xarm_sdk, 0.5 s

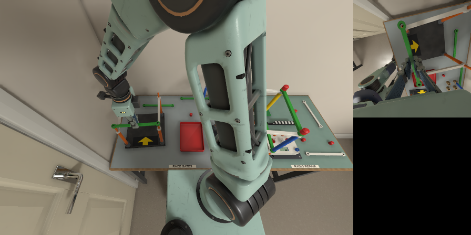R 313 320 257, 0 0 -100, 100 7 0, 11. Base. Head 0 57. Camera -10 135 807, 54 0 -84, 0 -100 0
arm.set_servo_cartesian([313.1, 320.1, 256.5, 179.7, 0.0, 93.8])
arm.set_gripper_position(66)
base.move(0.0, 0.0, 0.0)
head.move(-0.1, 57.4)

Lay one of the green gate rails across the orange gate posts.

arm.set_servo_cartesian([313.6, 320.0, 244.5, 179.7, 0.0, 93.8])
arm.set_gripper_position(0)
base.move(0.0, 0.1, 0.0)
head.move(-0.2, 57.3)
